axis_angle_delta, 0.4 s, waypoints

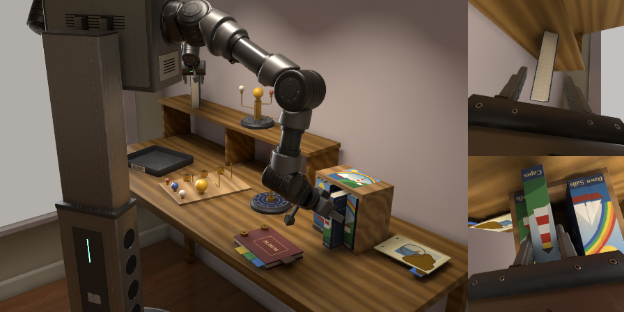R 104 -677 115, 62 -49 -62, 62 78 0, 33. L 732 70 339, 66 26 -71, -37 93 0, 62. Base. Camera -1219 -859 788, 88 33 -35, 35 -93 0

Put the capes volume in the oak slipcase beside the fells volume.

right position: 0.7 -0.7 -0.1; rotation: -0.20 0.88 0.44 0.7; gripper: 4.5
left position: 0.0 0.0 0.0
base: 0.0 0.0 0.0
